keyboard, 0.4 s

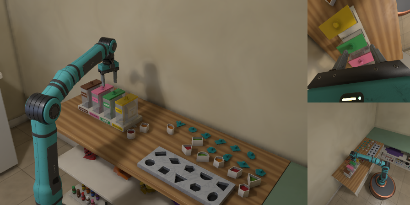R -240 841 1686, 0 100 0, -81 0 -59, 66. Base. Camera 1103, 1 50 87, 100 -2 0

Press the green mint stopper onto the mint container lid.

> a19 r18 s38 z15
